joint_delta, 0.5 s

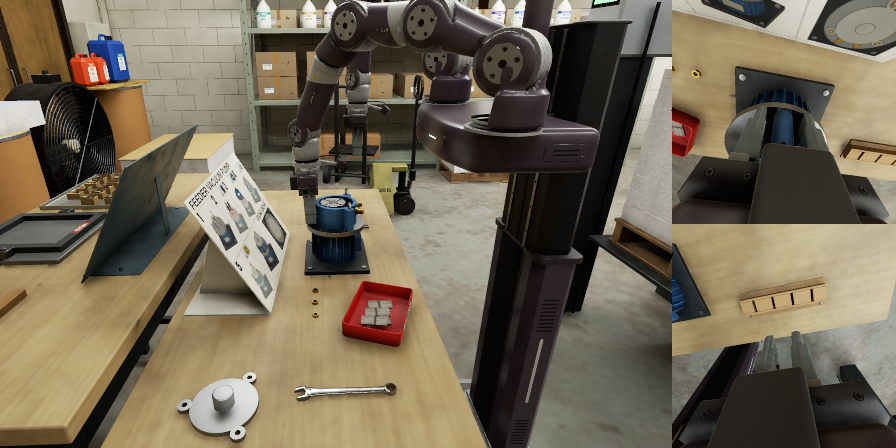R joints 46 39 7 129 3 5 -49, 272 -405 230, 1 0 -100, 1 -100 0, 20. L joints -38 66 10 76 3 29 36, 415 -97 129, -4 0 -100, 1 -100 0, 43. Torso joints 890. Base. Camera 374 893 534, -2 -92 -40, -100 3 -1

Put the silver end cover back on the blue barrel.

L502457498527503522496500
